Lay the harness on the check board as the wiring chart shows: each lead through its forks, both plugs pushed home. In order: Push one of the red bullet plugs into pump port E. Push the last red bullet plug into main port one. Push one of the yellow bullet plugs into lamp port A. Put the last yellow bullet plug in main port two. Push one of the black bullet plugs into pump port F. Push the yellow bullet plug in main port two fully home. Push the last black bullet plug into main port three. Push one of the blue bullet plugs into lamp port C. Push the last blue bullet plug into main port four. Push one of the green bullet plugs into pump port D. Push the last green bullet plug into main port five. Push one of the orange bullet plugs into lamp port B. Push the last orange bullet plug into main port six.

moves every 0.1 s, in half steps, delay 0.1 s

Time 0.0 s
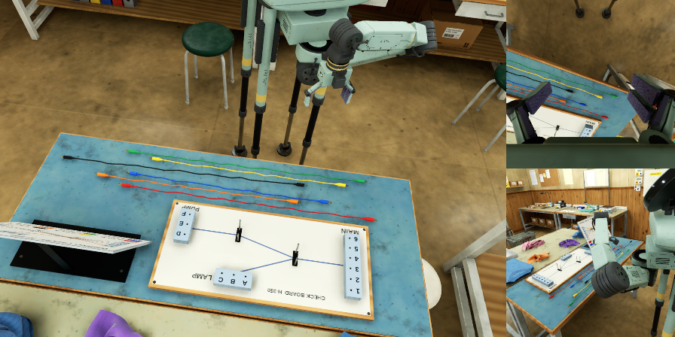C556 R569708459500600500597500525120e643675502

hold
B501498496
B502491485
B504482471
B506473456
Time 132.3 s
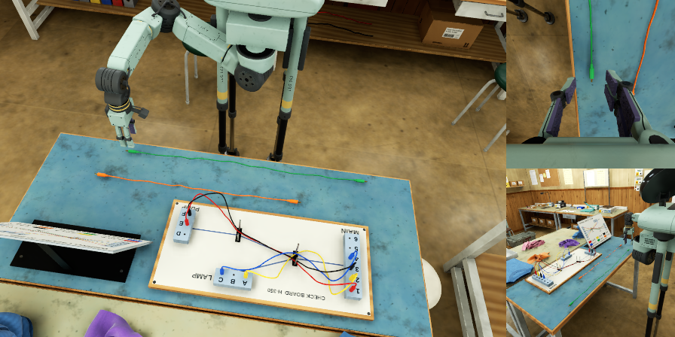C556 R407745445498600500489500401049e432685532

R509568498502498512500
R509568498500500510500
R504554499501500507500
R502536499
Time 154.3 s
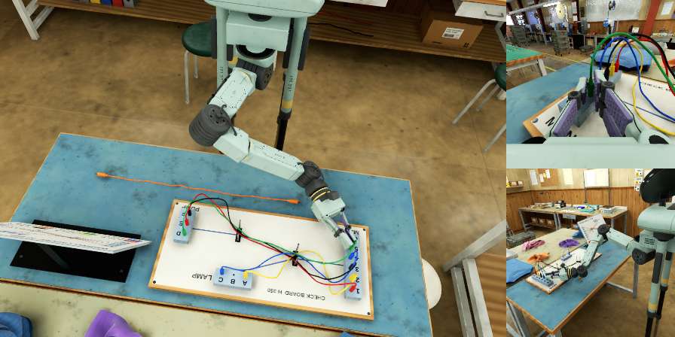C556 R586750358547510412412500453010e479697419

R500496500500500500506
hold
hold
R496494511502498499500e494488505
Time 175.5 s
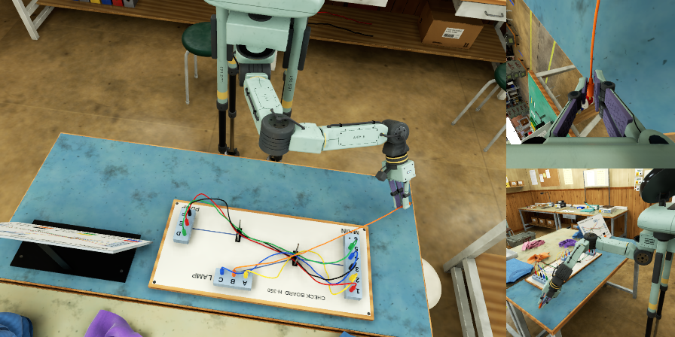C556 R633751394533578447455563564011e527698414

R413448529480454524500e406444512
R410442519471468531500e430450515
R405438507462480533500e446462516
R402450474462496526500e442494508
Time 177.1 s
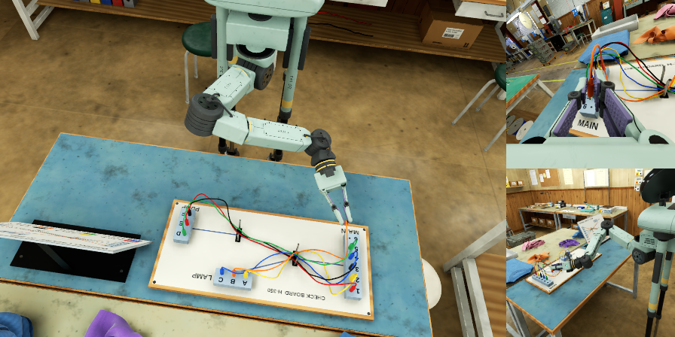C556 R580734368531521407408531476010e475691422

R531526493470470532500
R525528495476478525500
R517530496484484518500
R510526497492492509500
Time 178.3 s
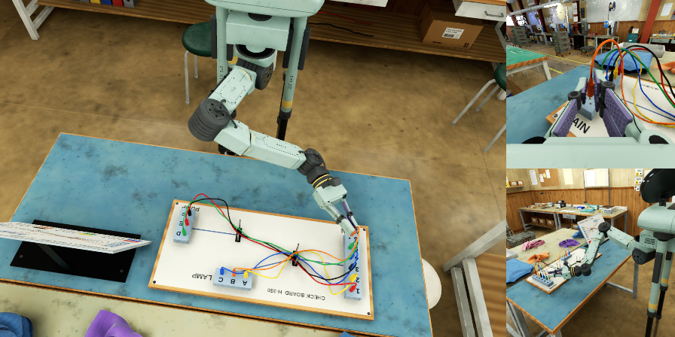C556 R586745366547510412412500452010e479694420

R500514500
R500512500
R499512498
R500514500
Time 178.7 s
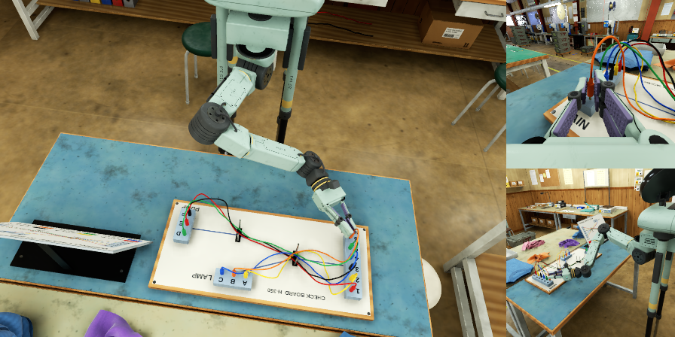C556 R586748366547510412412500453010e479697419

R500516500
R500522500
R500524500
R500528500
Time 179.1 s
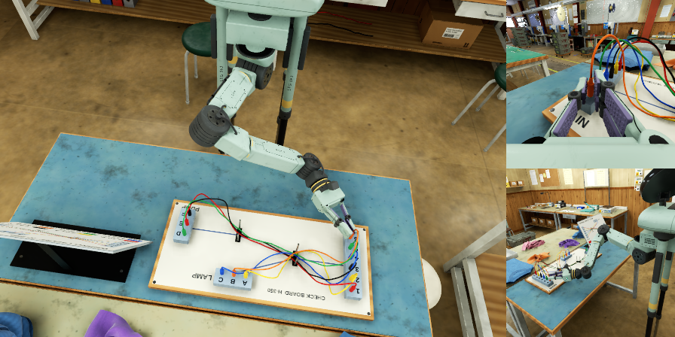C556 R586749366547508412412500453010e479698418

R500530500
R500524500
hold
hold
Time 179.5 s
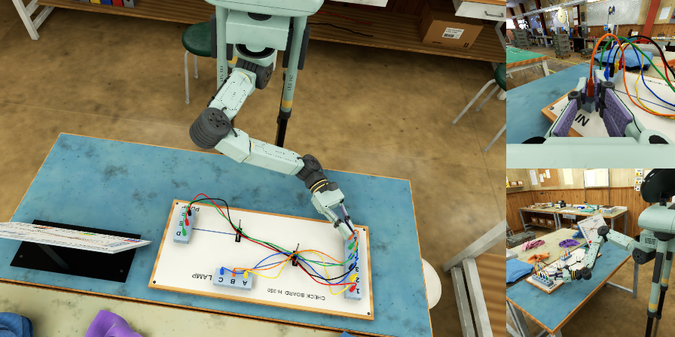C556 R586750366547507412412500453010e479701418

R499510498e500484503
R499498498
R500496500
hold
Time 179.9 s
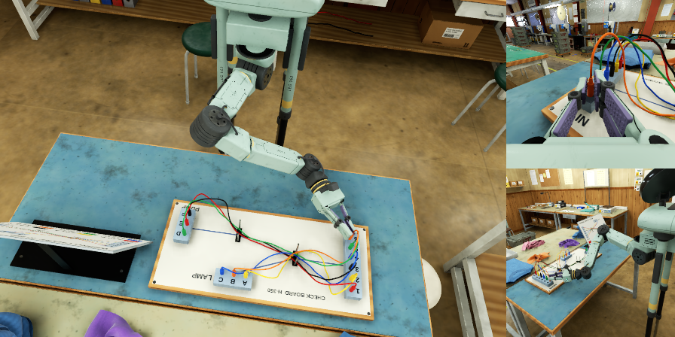C556 R587750366547510412412500453010e480698418

R498496501
hold
R500500500
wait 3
R500500500500500500510
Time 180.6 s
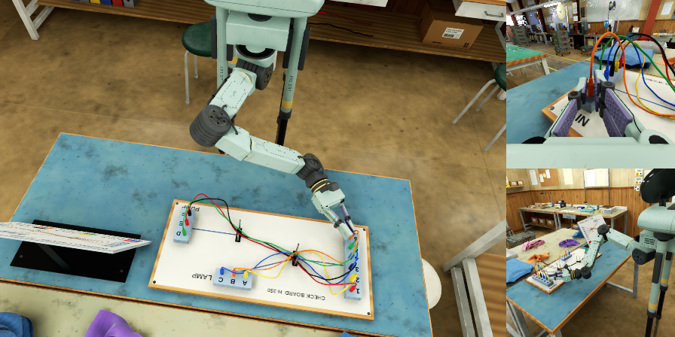C556 R587750365547510412412500453010e480698418

R500500500500500500506
hold
hold
R498498501
R490484519
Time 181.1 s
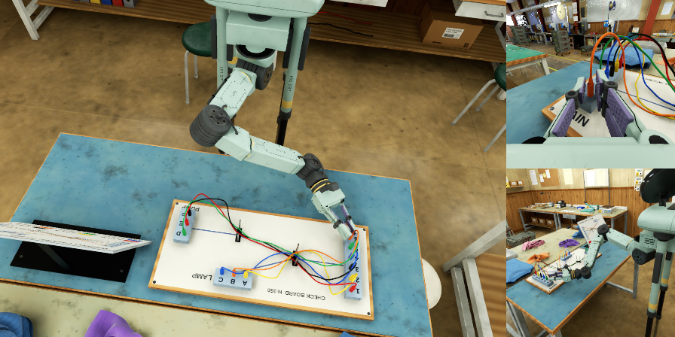C556 R587750365547510412412500453017e480698418

R479466538
R473444540507512499500
R474426529516528500500e497462513
R480428511525544503500e524474498
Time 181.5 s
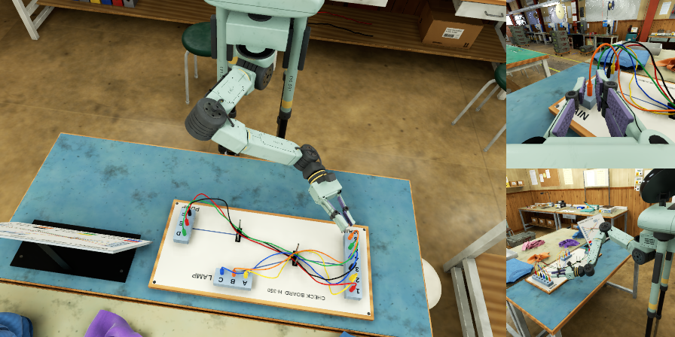C556 R582741372542513410410502457017e476690422

R485440497532556502540e548502479
R487450490535560502540e570510472
R487456490538560503540
R488454492535558502540
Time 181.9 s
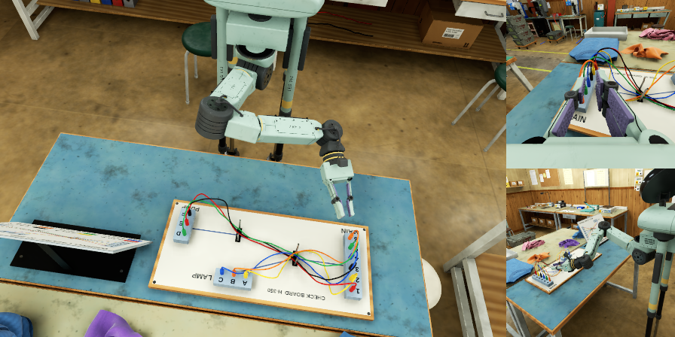C556 R579730372512532406401506490021e484691419

R491458495530552502540
R492464496524542501540
R495472497520534502540e554478500
R496482498514522501540e536470507
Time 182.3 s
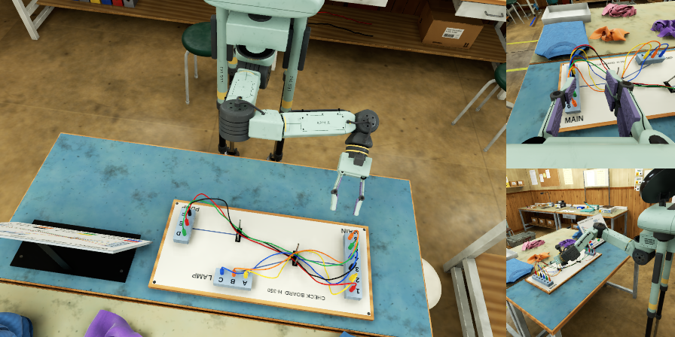C556 R577721370478552417404503527055e500688416

R499490498507512499536e519472508
R500496500503506500500e509484505
R500498500
hold
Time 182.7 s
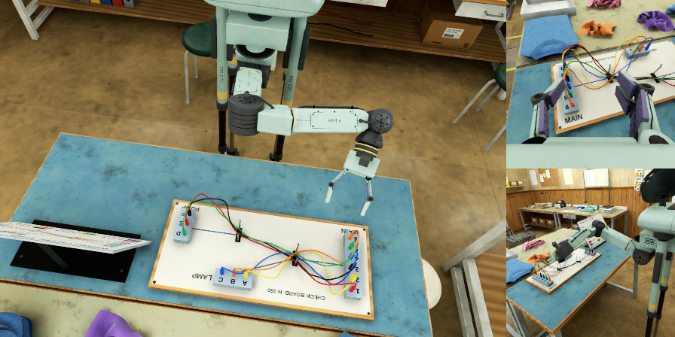C556 R576719370469557424408501538090e505683417

hold
hold
hold
hold
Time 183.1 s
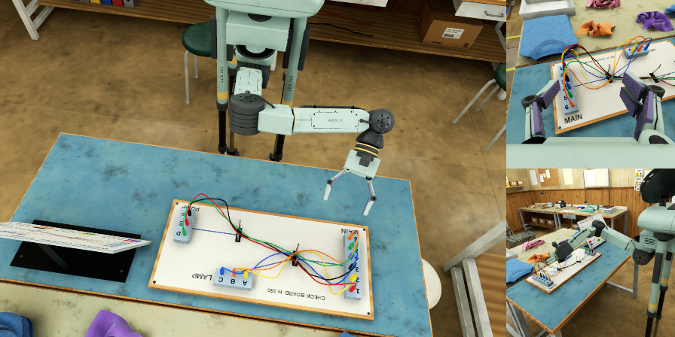C556 R576719370469557424408500539100e505683417

hold
hold
hold
hold
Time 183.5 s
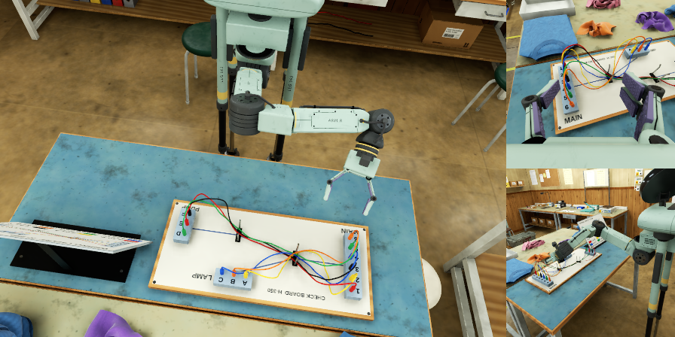C556 R576719370469557424408500538100e505683417

hold
hold
hold
hold
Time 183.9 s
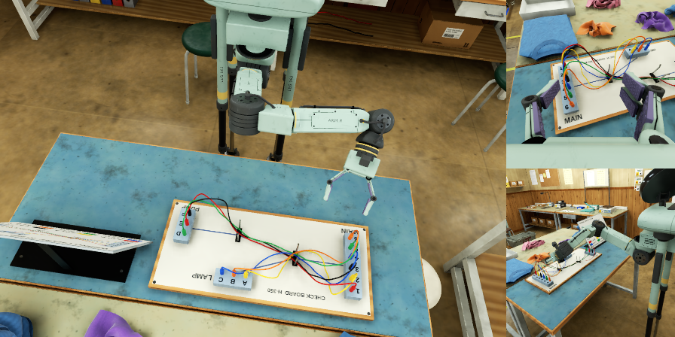C556 R576719370469557424408500538100e505683417

done
